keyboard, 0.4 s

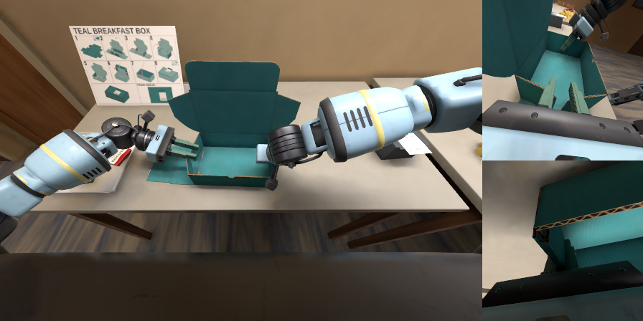R 101 443 313, 3 89 46, -100 1 5, 9. L -152 406 319, 94 34 -5, -5 -1 -100, 27. Base. Head 0 55. Camera 481, 0 82 57, 100 0 0

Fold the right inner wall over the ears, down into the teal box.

R> f3 x9 L> a35 r31 w4 i3 e1 x25
